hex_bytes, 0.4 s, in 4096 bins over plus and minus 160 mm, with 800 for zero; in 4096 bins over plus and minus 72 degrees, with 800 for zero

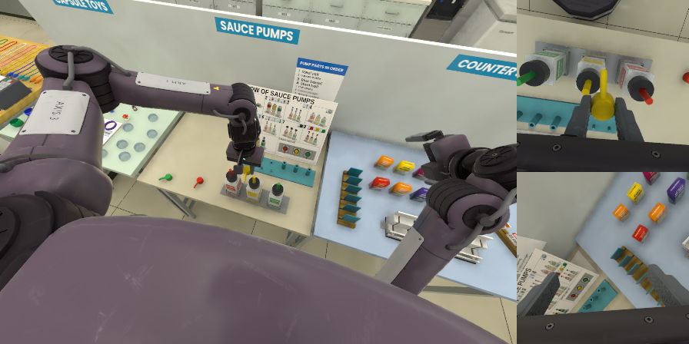R 411 392 260, 20 77 61, 44 49 -75, 110. L -41 577 342, 0 100 0, -97 0 24, 28. Base. Camera 1584, 0 87 50, 100 0 0

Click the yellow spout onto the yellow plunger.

8068058048008008000007FD6FA88780B8028BCE1B800800800
